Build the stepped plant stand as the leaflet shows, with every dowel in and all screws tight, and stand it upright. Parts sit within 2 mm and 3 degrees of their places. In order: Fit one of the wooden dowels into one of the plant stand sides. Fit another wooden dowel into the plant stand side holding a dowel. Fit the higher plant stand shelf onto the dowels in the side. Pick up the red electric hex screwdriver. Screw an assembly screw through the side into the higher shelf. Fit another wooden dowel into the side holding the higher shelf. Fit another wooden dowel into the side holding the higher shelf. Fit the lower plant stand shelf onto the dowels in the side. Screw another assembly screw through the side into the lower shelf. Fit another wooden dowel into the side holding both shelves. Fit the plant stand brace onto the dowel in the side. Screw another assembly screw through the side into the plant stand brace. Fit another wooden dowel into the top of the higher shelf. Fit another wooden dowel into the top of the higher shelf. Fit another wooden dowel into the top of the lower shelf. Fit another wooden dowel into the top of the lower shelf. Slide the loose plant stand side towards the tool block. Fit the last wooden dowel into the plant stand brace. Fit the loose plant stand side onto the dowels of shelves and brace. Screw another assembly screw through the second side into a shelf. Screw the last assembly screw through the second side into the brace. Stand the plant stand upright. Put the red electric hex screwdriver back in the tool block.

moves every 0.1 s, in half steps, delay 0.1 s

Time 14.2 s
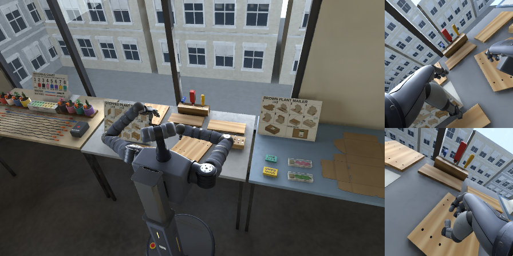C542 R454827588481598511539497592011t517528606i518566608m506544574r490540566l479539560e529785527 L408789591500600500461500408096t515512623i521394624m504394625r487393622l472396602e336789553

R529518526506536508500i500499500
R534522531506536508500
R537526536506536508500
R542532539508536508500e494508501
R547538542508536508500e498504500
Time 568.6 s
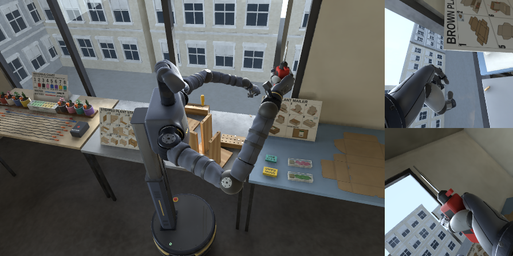C542 R577641490489493599596472508000t524533625i521547613m506533595r492532595l474544604e520711399 L595805669490592538403500474010t517471607i517436608m506457574r491460566l479461560e503730632

hold
hold
hold
R500502500 L500502500
R498512499e500512500 L498512501e502506501
R498524499e500526500 L498526501e501520502
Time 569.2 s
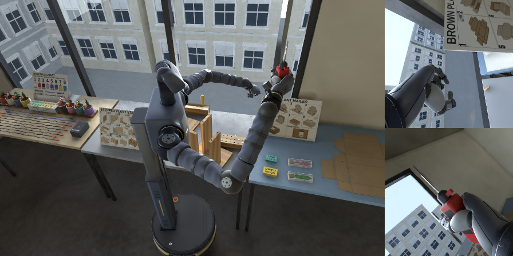C542 R577642490489493599596472508000t524533625i521547613m506533595r492532595l474544604e520712399 L595805669490592538403500474010t517471607i517436608m506457574r491460566l479461560e504730632

R498536499e500536500 L500536500e499536502
R500544500e500544500 L500546500e500546500
R500554500e498552499 L500554500e501550496
R498552499e499550498 L500552500e503550497
R498546499e498546499 L498548499e501546498
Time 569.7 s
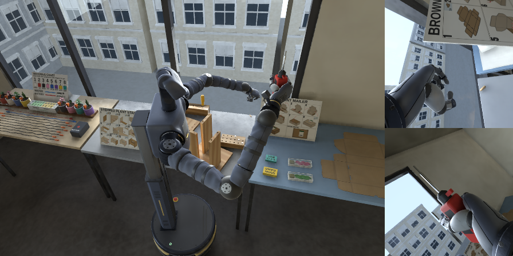C542 R577654490489493599596472508000t524533625i521547613m506533595r492532595l474544604e520724399 L595817669490592538403500474010t517471607i517436608m506457574r491460566l479461560e504742631

R498540499e500540500 L498540499e500542500
R498534501e502536501 L498536499e500538500
R498532501e500534500 L500534500e500536500
R498536499e500536500 L500538500e500538500
R500540500e500540500 L501540498e500540500
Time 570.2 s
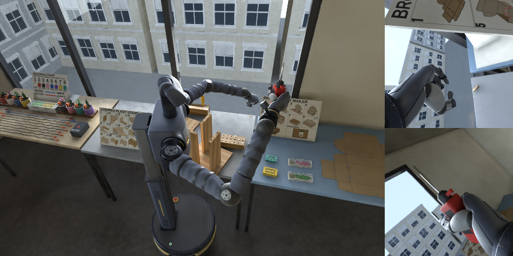C542 R577665490489493599596472508000t524533625i521547613m506533595r492532595l474544604e520734399 L595828669490592538403500474010t517471607i517436608m506457574r491460566l479461560e504751631

R501500502 L500502500
hold
L500500500
hold
hold
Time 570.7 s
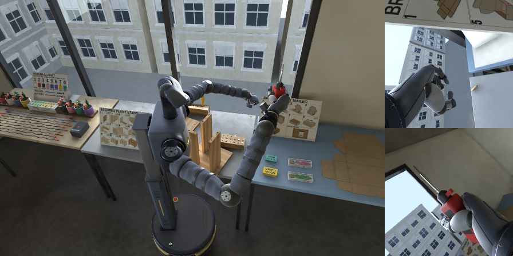C542 R577665490489493599596472508000t524533625i521547613m506533595r492532595l474544604e520734399 L595828669490592538403500474010t517471607i517436608m506457574r491460566l479461560e504751631

R500492500 L500494500
R498484499e500484500 L500486500e500486500
R498478499e498478499 L500480500e502480501
R499480498e499482498 L501484498e502482499
Le498494499
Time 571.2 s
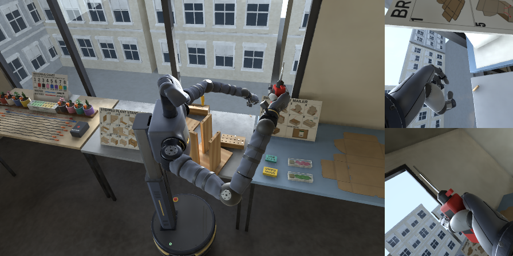C542 R577663490489493599596472508000t524533625i521547613m506533595r492532595l474544604e520731399 L595826669490592538403500474010t517471607i517436608m506457574r491460566l479461560e504749631

hold
hold
hold
hold
R498494499 L498500499
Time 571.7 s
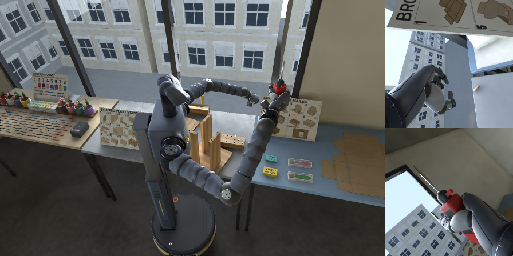C542 R577662490489493599596472508000t524533625i521547613m506533595r492532595l474544604e520731399 L595825669490592538403500474010t517471607i517436608m506457574r491460566l479461560e504748631

R498484499e500486500 L498502499e505494495
R498474499e500474500 Le509488490
R498468501e499468498 Le512486487
R498468499e499466498 Le511486484
R498466499e498466499 Le513486485
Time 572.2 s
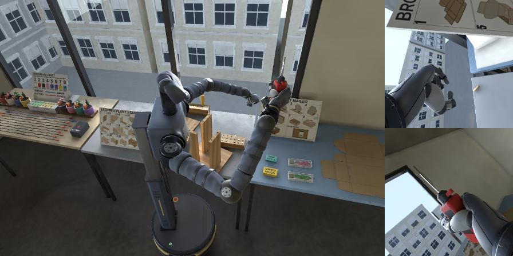C542 R577656490489493599596472508000t524533625i521547613m506533595r492532595l474544604e520724399 L595825669490592538403500474010t517471607i517436608m506457574r491460566l479461560e506745629

R498468499e500468500 L500498500e513486485
R498472499e500472500 Le510488486
R498478499e500478500
Re500488500
hold
